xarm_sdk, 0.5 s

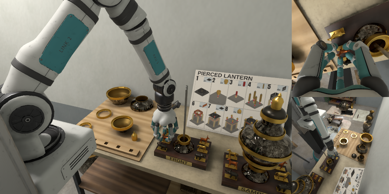R 471 -223 61, 2 1 -100, -97 -25 -2, 32, tips 0 -24 147, 23 -7 146, 14 19 147, -14 19 146, -23 -7 147. Base. Camera -187 -435 641, 80 36 -48, 38 -92 -5
arm.set_servo_cartesian([470.5, -223.3, 60.7, -178.8, 0.4, -75.8])
arm.set_gripper_position(171)
arm.move_thumb(0.0, -24.1, 146.5)
arm.move_index(23.1, -7.5, 146.4)
arm.move_middle(14.2, 19.4, 146.6)
arm.move_ring(-14.0, 19.1, 146.4)
arm.move_little(-22.9, -7.3, 146.7)
base.move(0.0, 0.0, 0.0)

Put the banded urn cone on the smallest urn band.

arm.set_servo_cartesian([471.1, -222.6, 103.6, -178.8, 0.4, -75.8])
arm.move_thumb(0.0, -23.3, 146.4)
arm.move_index(23.2, -7.4, 146.4)
arm.move_middle(13.7, 19.0, 146.3)
arm.move_ring(-13.8, 18.9, 146.5)
arm.move_little(-22.2, -6.9, 146.9)
base.move(-0.1, 0.1, 0.0)
